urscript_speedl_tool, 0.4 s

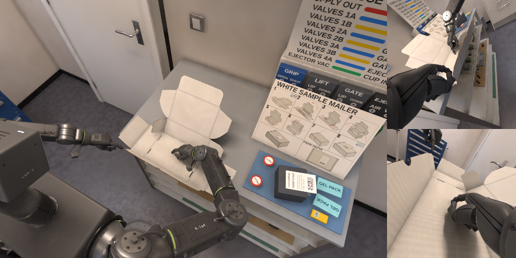R -107 1019 496, -27 96 -6, -63 -13 76, 0, tips 27 65 79, 24 92 102, 4 33 53, -8 32 49, -18 31 46. L -421 949 521, 14 99 4, -96 14 -23, 0, tips 28 -66 80, 24 -92 102, 4 -34 53, -9 -32 49, -19 -32 46. Base. Camera 1838, -4 84 55, 100 5 0

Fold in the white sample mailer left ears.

speedl(in_tool([0.000, 0.000, 0.000, 0.00, 0.00, 0.00]), a=5) # right
rq_move(255) # right
set_thumb([0.000, 0.000, 0.000]) # right
set_index([-0.001, -0.001, -0.003]) # right
set_middle([0.000, 0.000, 0.000]) # right
set_ring([0.000, 0.000, 0.000]) # right
set_little([0.000, 0.000, 0.000]) # right
speedl(in_tool([-0.051, -0.087, 0.051, -0.08, -0.03, -0.22]), a=5) # left
rq_move(253) # left
set_thumb([0.000, 0.000, 0.000]) # left
set_index([0.000, 0.000, 0.000]) # left
set_middle([0.000, 0.000, 0.000]) # left
set_ring([0.000, 0.000, 0.000]) # left
set_little([0.000, 0.000, 0.000]) # left
set_base([0.000, 0.000, 0.000])
